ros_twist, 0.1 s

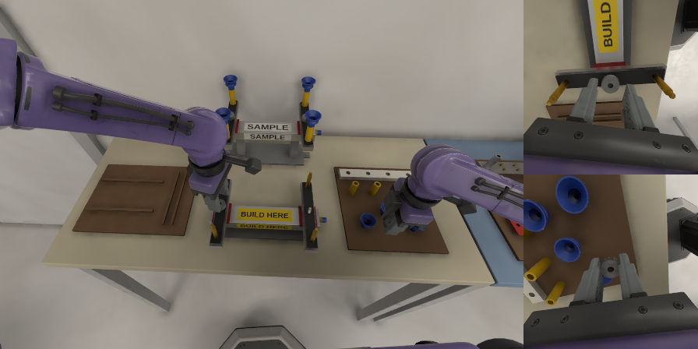R 372 -326 926, 0 0 -100, -98 18 0, 26. L 435 81 974, 0 0 -100, -94 34 0, 37. Base. Camera 124 -4 1464, 61 -3 -79, -5 -100 0

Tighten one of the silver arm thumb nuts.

right_twist: {linear: {x: 0.019, y: 0.106, z: 0.028}, angular: {x: -0.01, y: -0.03, z: 0.66}}
right_gripper: {position: 0.000}
left_twist: {linear: {x: 0.000, y: 0.000, z: 0.000}, angular: {x: 0.00, y: 0.00, z: 0.00}}
left_gripper: {position: 0.037}
cmd_vel: {linear: {x: 0.000, y: 0.000}, angular: {z: 0.00}}
